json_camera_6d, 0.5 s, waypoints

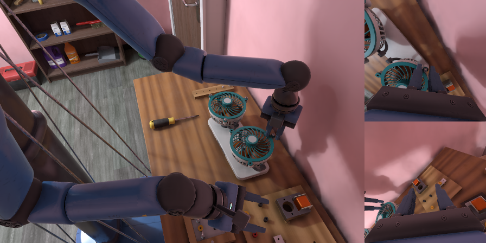R 176 213 564, 84 34 42, -23 93 -29, 51. L 282 35 758, 8 64 77, 85 36 -38, 20. Base. Camera 768, -8 -64 -76
{"right": {"position": [0.176, 0.213, 0.564], "rotation": [0.486, -0.146, -0.862, -0.228, 0.930, -0.287], "gripper": 0.051}, "left": {"position": [0.282, 0.035, 0.758], "rotation": [0.516, -0.683, 0.517, 0.853, 0.355, -0.383], "gripper": 0.020}, "base": [0.000, 0.000, 0.000]}

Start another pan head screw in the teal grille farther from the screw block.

{"right": {"position": [0.176, 0.213, 0.564], "rotation": [0.486, -0.147, -0.862, -0.228, 0.930, -0.287], "gripper": 0.051}, "left": {"position": [0.275, 0.007, 0.750], "rotation": [0.424, -0.715, 0.555, 0.902, 0.278, -0.331], "gripper": 0.020}, "base": [0.000, 0.000, 0.000]}
